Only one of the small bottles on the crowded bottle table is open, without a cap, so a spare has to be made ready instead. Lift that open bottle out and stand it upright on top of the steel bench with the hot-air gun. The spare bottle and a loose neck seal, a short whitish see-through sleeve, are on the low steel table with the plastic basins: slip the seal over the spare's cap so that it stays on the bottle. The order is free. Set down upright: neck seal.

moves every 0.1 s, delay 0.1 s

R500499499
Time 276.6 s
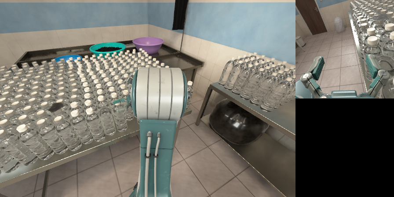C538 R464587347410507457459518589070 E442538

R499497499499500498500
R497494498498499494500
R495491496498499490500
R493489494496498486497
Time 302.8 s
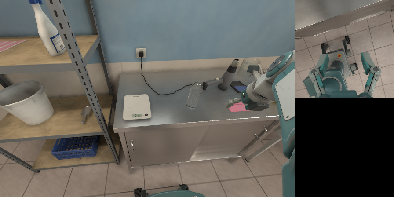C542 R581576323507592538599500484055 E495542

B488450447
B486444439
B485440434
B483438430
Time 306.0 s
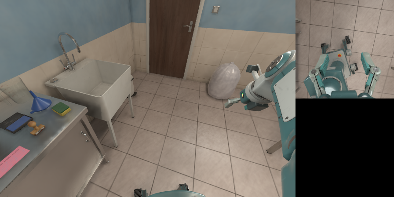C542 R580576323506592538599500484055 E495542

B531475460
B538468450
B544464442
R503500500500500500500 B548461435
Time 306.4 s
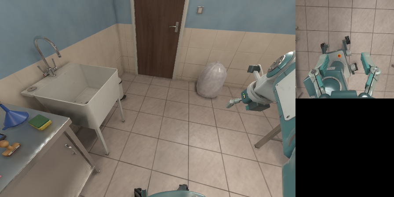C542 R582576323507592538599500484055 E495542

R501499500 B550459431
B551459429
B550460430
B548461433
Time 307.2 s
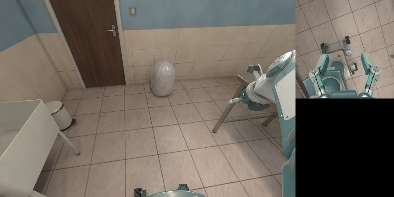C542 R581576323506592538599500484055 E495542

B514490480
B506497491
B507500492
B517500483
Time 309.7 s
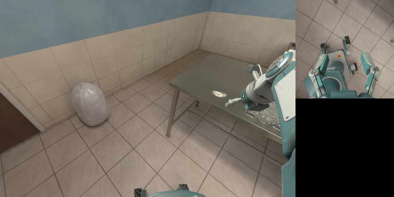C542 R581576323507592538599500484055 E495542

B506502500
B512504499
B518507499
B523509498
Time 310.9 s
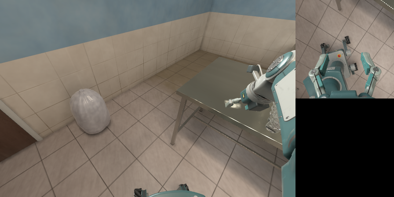C542 R580576323506592538599500484055 E495542

B559521496
B562522496
B564523496
B567524496
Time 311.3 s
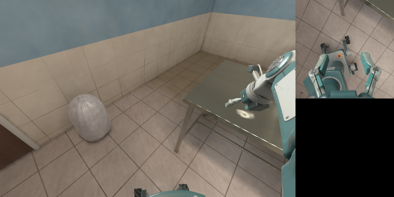C542 R580576323506592538599500484055 E495542

B568524496
B569525496
B570525496
B571525496
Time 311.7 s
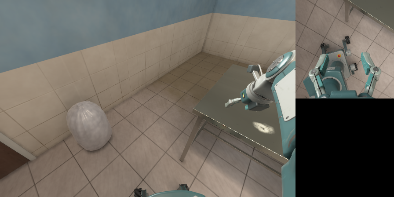C542 R580576323506592538599500484055 E495542

B571525496
B570525496
B568525496
B568525496
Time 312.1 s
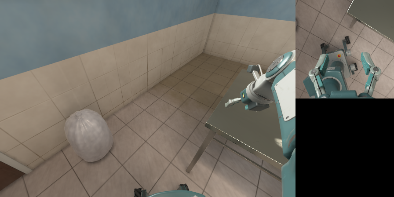C542 R581576323507592538599500484055 E495542

B566524496
B564523496
B562522496
B559521497
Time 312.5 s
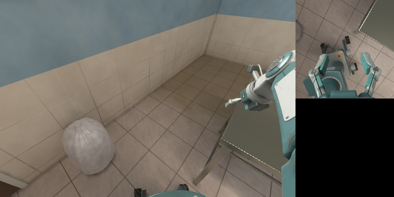C542 R581576323507592538599500484055 E495542

B557520497
B553519497
B549518497
B545516497
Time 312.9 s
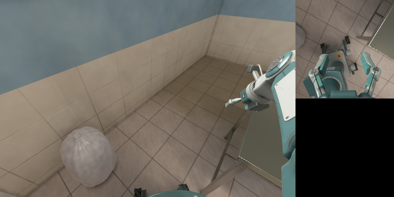C542 R581576323507592538599500484055 E495542

B541514498
B537513498
B532512498
B527510498
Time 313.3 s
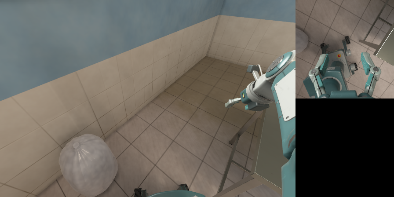C542 R581576323507592538599500484055 E495542

B522508499
B517506499
B512504499
B507503499
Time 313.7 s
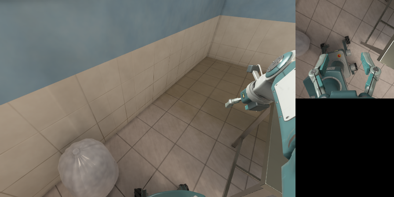C542 R581576323507592538599500484055 E495542

B504501499
B506501497
B513501493
B522502488
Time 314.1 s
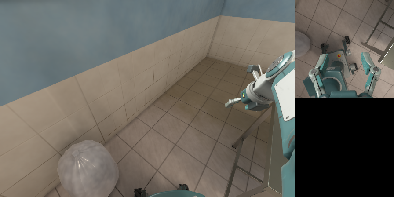C542 R581576323507592538599500484055 E495542

B531502483
B538503479
B545503476
B551503472
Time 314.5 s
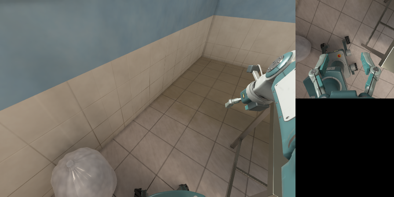C542 R580576323506592538599500484055 E495542

B556503469
B561503466
B564503464
B568503462
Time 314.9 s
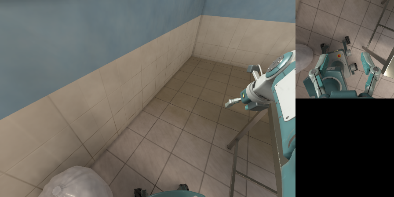C542 R581576323507592538599500484055 E495542

B570503461
B572504461
B571504461
B570503461
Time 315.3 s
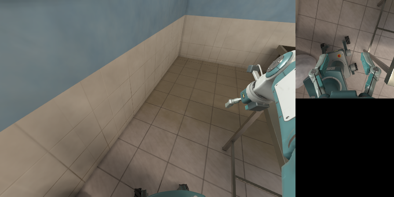C542 R581576323507592538599500484055 E495542

B569503461
B566503463
B562503465
B558503468
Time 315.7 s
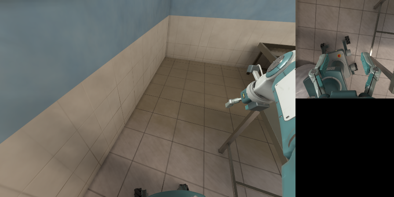C542 R581576323507592538599500484055 E495542

B552504471
B546503474
B540503477
B533502482
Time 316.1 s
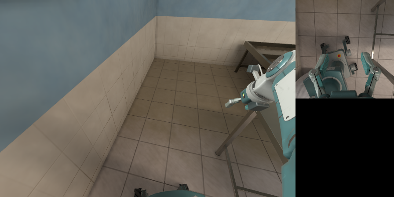C542 R581576323507592538599500484055 E495542

B525502486
B517501490
B509501495
B504501498
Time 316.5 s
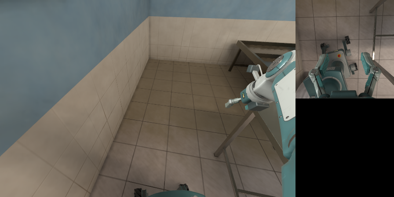C542 R581576323507592538599500484055 E495542

B506501496
B514501492
B523501488
B530502484
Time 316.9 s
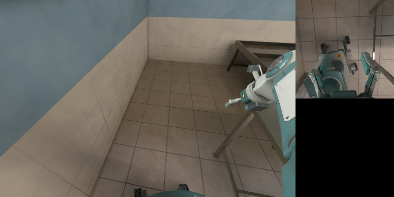C542 R581576323507592538599500484055 E495542

B536502479
B542502475
B548502472
B554503470
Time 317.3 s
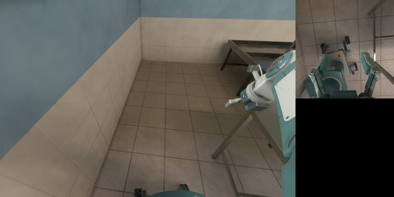C542 R581576323507592538599500484055 E495542

B558503467
B563503464
B566503462
B569502460
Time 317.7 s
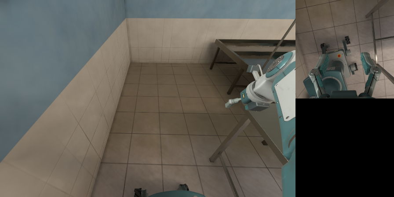C542 R581576323507592538599500484055 E495542

B570502459
B572503458
B573503458
B573503458
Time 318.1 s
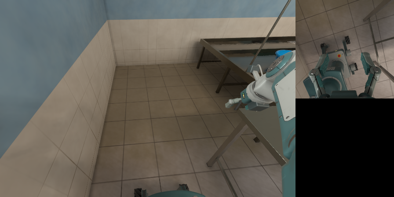C542 R581576323507592538599500484055 E495542

B571503459
B569503460
B566502462
B563502464
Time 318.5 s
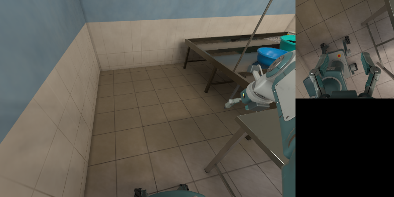C542 R581576323507592538599500484055 E495542

B559503466
B555503468
B549503471
B544502474
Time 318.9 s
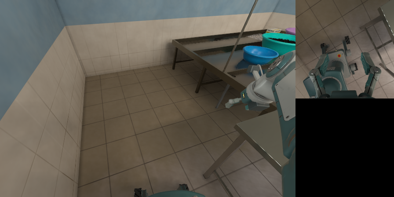C542 R581576323507592538599500484055 E495542

B537502479
B530502483
B523502486
B517501490
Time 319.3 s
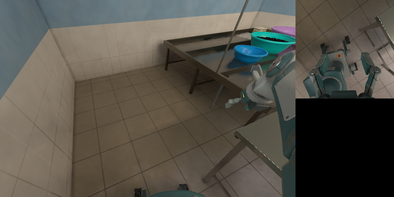C542 R581576323507592538599500484055 E495542

B509501495
B504501497
B506503494
B513507487
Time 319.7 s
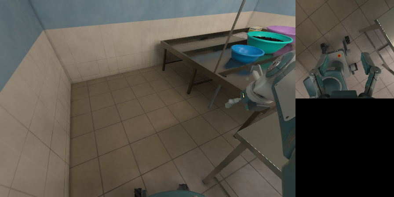C542 R581576323507592538599500484055 E495542

B522512480
B530516473
B537520467
B543522460
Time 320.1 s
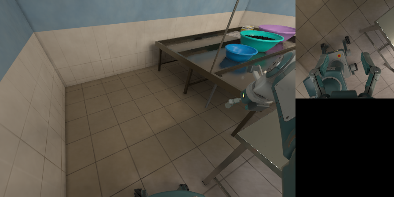C542 R580576323506592538599500484055 E495542

B548524455
B554526450
B558528447
B560530445
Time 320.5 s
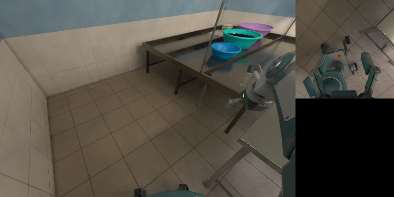C542 R580576323506592538599500484055 E495542

B562531443
B563531441
B563531441
B562530442
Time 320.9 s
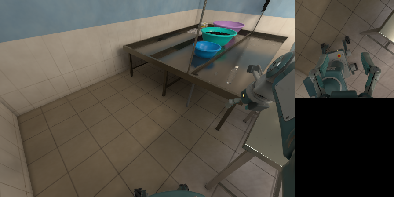C542 R581576323507592538599500484055 E495542

B561530444
B558529447
B553527451
B548524454
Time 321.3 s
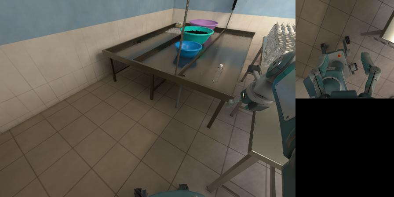C542 R581576323507592538599500484055 E495542

B542521460
B536518466
B529515472
B522512478
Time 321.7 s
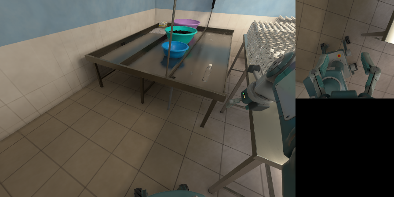C542 R581576323507592538599500484055 E495542

B514509486
B507504493
B505503495
B509505489
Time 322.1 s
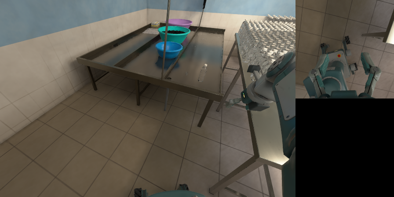C542 R581576323507592538599500484055 E495542

B519510478
B529515466
B538519456
B545522447
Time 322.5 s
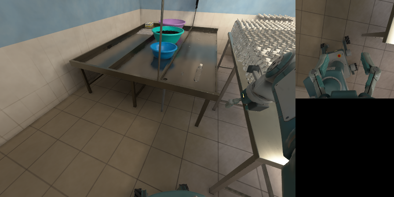C542 R580576323506592538599500484055 E495542

B551524439
B556526433
B560527429
B561527427
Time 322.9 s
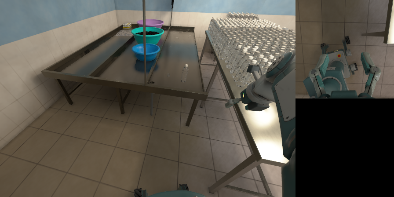C542 R580576323506592538599500484055 E495542

B562527426
B561527427
B560527428
B556526433
